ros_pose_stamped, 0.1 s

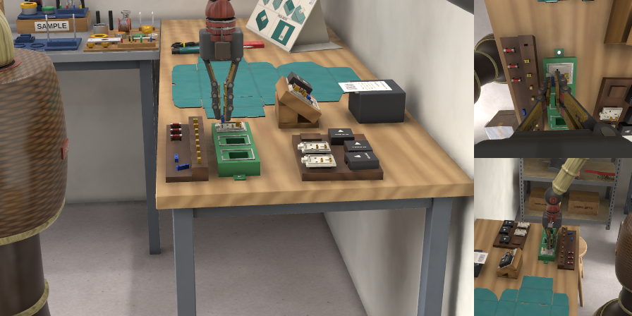R 534 92 74, 0 1 -100, 100 8 0, 7. Base. Camera 569 -1565 603, 0 93 -36, 100 0 -1
pose: {position: {x: 0.5337, y: 0.0916, z: 0.0736}, orientation: {x: -0.677, y: -0.736, z: -0.002, w: 0.001}}
gripper: {position: 0.0065}
base: {forward: 0.0000, left: 0.0000, turn_left: 0.000}

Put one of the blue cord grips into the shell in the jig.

pose: {position: {x: 0.5326, y: 0.0960, z: 0.0700}, orientation: {x: -0.676, y: -0.736, z: -0.002, w: 0.001}}
gripper: {position: 0.0000}
base: {forward: 0.0001, left: 0.0000, turn_left: 0.000}
